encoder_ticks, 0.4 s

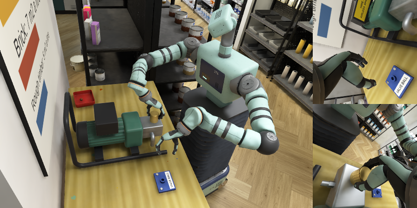R joints 87 26 -57 70 146 -110 -39, 482 26 176, 4 -1 -100, -72 69 -3, 41, tips 13 12 105, 20 66 106, 5 66 105. L joints 61 70 -46 117 70 -83 53, 554 248 173, 24 30 -93, -88 46 -8, 49, tips 12 -8 104, 20 -70 105, 5 -70 105. Torso joints 223. Base. Camera 982 738 963, -45 -63 -63, -85 53 7
3036,2346,1404,2845,3712,793,1599,41,13,12,105,20,66,106,5,66,105,2745,2841,1519,3383,2843,1099,2656,49,12,-8,104,20,-70,105,5,-70,105,223,0,0,2048

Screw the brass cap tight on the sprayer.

3030,2357,1405,2865,3689,825,1624,23,14,28,102,19,57,104,5,59,103,2745,2841,1519,3382,2843,1099,2656,49,12,-9,104,20,-70,105,5,-70,105,223,0,0,2048
